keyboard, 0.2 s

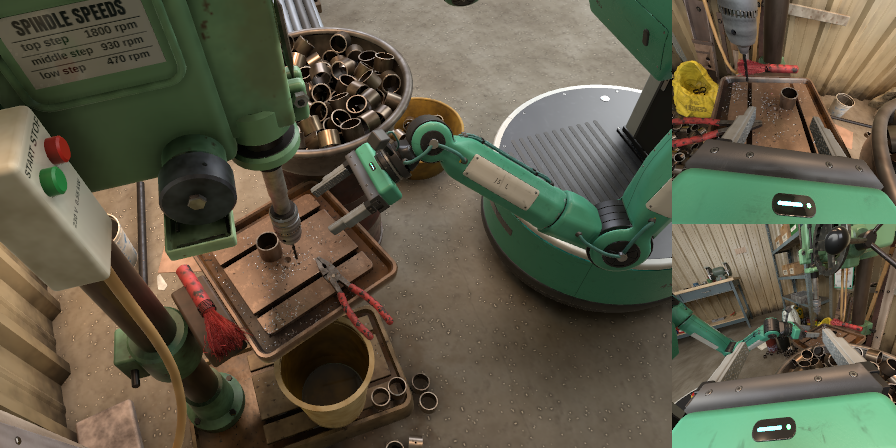R -4 517 944, 7 7 -99, -100 4 -7, 110. L -80 721 563, -85 41 -32, -35 1 94, 81. Camera 809, -7 80 59, 100 9 0

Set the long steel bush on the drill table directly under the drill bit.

L> a25 f4 s7 i2 q2 l6
